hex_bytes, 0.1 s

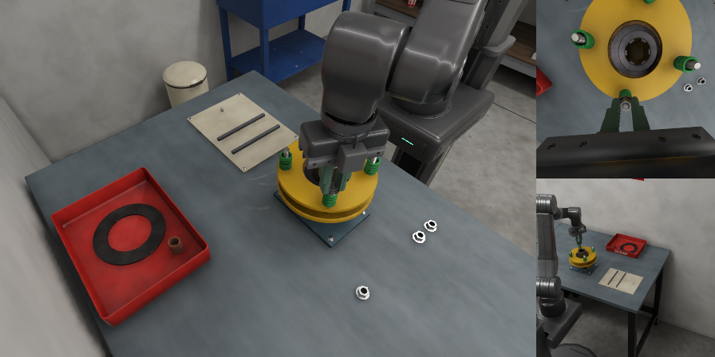R 100 414 336, 0 100 1, 98 -1 22, 16. Base. Camera 581, -1 77 64, 100 1 0

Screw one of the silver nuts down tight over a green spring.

7FD7F9801800800844B7B800800800
